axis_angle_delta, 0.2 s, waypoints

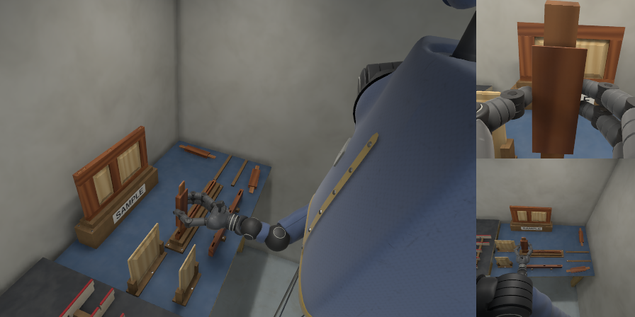R 583 -216 199, 100 -2 0, -2 -100 -2, 53, tips 0 -38 176, 15 38 178, -15 38 178. Base. Camera 243 470 972, 19 -80 -58, -95 -30 11

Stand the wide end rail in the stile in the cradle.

position: 0.6 0.0 -1.1; rotation: -0.94 0.33 -0.11 1.1; gripper: 4.0; thumb: 0.0 2.2 -0.6; index: 0.0 -1.9 -0.4; middle: 0.0 -1.9 -0.4
base: 0.0 0.0 0.0
